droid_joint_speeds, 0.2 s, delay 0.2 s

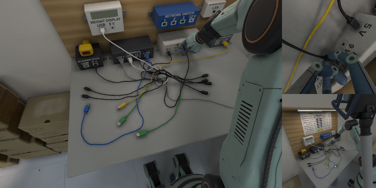R joints 24 22 94 39 29 -54, 592 -202 884, 53 2 -85, 85 1 53, 18, tips 0 28 102, 11 -1 143, -12 -2 144. Torso joints 133. Base. Head -15 56. Camera 55 192 1371, 54 -14 -83, -26 -97 0

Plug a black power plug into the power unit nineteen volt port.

[0.00, 0.00, 0.00, 0.00, 0.00, 0.00, 0.76, 0.000, 0.000, 0.006, 0.013, 0.005, -0.011, -0.013, 0.005, -0.011, 0.000, 0.000, 0.000, 0.00, 0.00, 0.00]
